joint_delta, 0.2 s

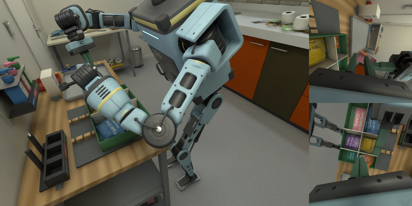R joints 120 38 -82 108 -67 86 -47, 427 -97 1057, -16 30 -94, 88 47 0, 2. L joints 76 27 -52 108 -92 57 56, 466 -48 1021, 3 -90 -44, -12 -44 89, 22. Torso joints 433. Base. Camera 440 701 1352, -29 -75 -59, -90 42 -9

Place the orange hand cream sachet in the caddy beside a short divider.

R500500500500500500500498 L499490504484520506569500 B500500500
